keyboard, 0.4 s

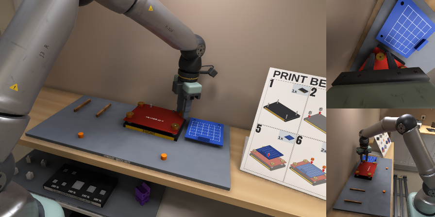R 100 348 649, 0 100 0, 38 0 -92, 34. Camera 1261, 4 46 88, 100 -9 0

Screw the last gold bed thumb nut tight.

> w1 q48
